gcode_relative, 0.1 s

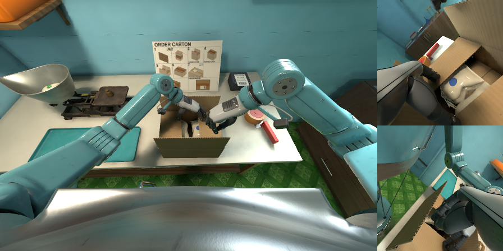R 325 -97 261, 1 0 -100, -1 100 0, 0, tips 12 45 122, 22 48 125, 3 51 126. L 453 -9 142, 0 0 -100, -1 100 0, 96, tips 16 8 123, 21 -104 125, 4 -106 125. Base. Head 0 58. Camera 109 0 638, 52 0 -85, 0 -100 0

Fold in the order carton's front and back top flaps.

T1 G91 G1 X-14.0 Y1.2 Z-10.4
T1 M100 (middle) -0.2 1.0 -0.6
